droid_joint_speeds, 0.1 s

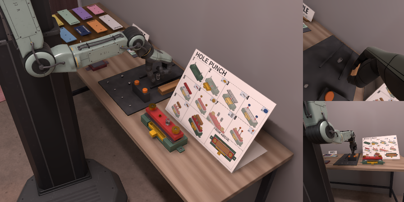R joints -93 -2 96 4 -58 -8, 21 482 69, 1 -1 -100, -18 98 -1, 13, tips 19 33 148, 21 79 150, 8 52 90, -13 49 79. Torso joints 815. Base. Camera 1073 6 921, -70 30 -65, 39 92 0

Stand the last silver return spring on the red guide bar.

[-0.39, 0.18, -0.28, -0.28, 0.11, 0.47, 0.89, 0.000, 0.000, 0.000, 0.000, 0.000, 0.000, 0.000, 0.000, 0.000, 0.000, 0.000, 0.000, 0.000, 0.000, 0.000, 0.00]
